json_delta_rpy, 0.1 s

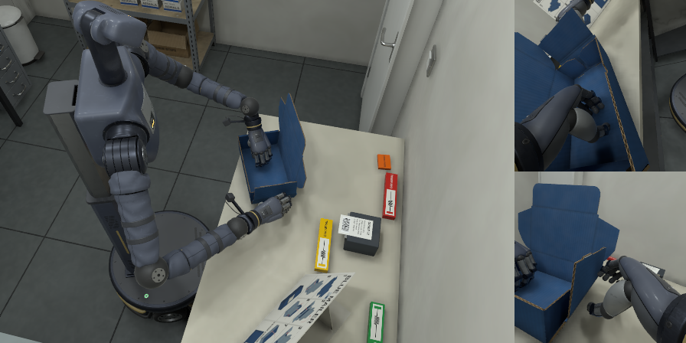R 504 -168 80, 36 60 -72, 87 8 49, 57, tips 15 11 124, 21 83 125, 4 82 126, -13 83 122, -27 82 111. L 469 75 17, 0 0 -100, -22 97 -1, 30, tips 16 -27 124, 21 -73 125, 4 -71 125, -13 -72 121, -28 -74 109. Base. Camera 303 -999 1437, 9 58 -81, 99 -15 1

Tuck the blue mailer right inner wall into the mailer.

{"right": {"position": {"x": -0.6, "y": 3.2, "z": 1.2}, "rotation": {"roll": -1.6, "pitch": -2.3, "yaw": 2.8}, "grip": 0.58}, "left": {"grip": 0.41, "thumb": {"thumb_x": -0.1, "thumb_y": 1.2, "thumb_z": -0.1}}}
